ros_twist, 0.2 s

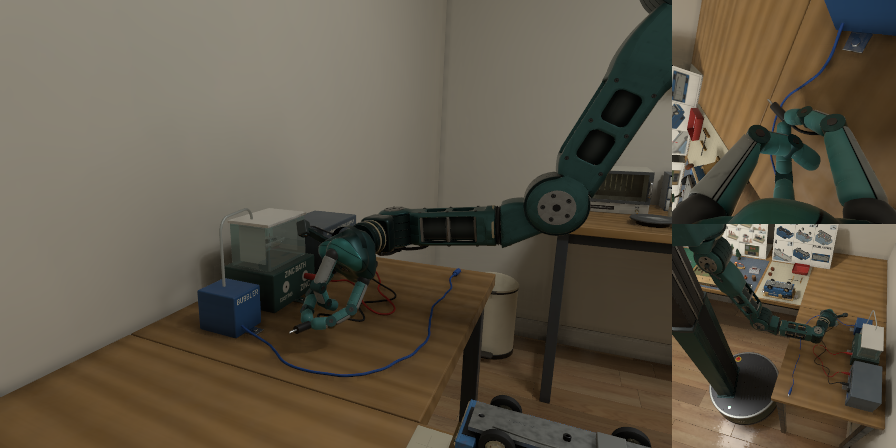R 569 137 56, 37 64 -67, -25 -63 -74, 16, tips 0 29 106, 9 5 150, -9 5 149. Base. Camera 373 749 354, 24 -94 -23, -97 -25 -1

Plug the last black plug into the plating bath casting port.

twist: {linear: {x: 0.155, y: -0.066, z: 0.009}, angular: {x: 0.02, y: -0.09, z: -1.44}}
gripper: {position: 0.001}
thumb: {thumb_x: 0.000, thumb_y: 0.000, thumb_z: 0.000}
index: {index_x: 0.000, index_y: 0.000, index_z: 0.000}
middle: {middle_x: 0.000, middle_y: 0.000, middle_z: 0.000}
cmd_vel: {linear: {x: 0.000, y: 0.000}, angular: {z: 0.00}}
